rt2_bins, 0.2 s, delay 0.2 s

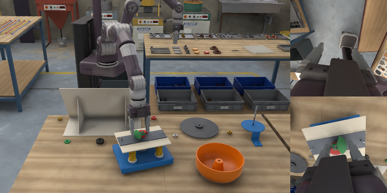R 363 -629 164, 9 -14 -99, -86 -52 -1, 62. L 400 300 333, 0 0 -100, 0 -100 0, 94. Base. Camera 625 -1752 914, -19 87 -45, 98 22 2

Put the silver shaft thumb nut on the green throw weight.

0 143 152 131 132 130 131 129 128 128 128 128 128 128 0 128 128 128
